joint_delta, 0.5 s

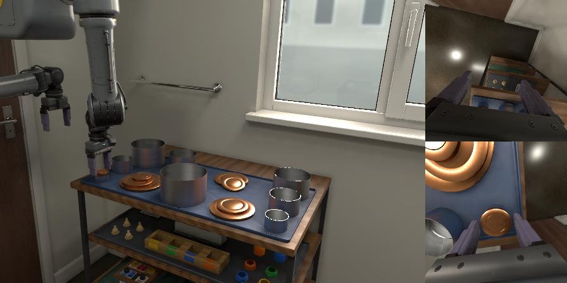R joints 1 3 -49 79 -10 -78 -31, 290 24 51, 0 -1 -100, -100 1 0, 67. L joints -20 -4 8 119 -5 -98 -93, 311 275 189, 0 0 -100, 100 0 0, 94. Torso joints 703. Base. Camera -662 -940 576, 86 43 -29, 45 -89 3

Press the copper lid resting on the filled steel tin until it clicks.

R492502509524493486498499 B500500500
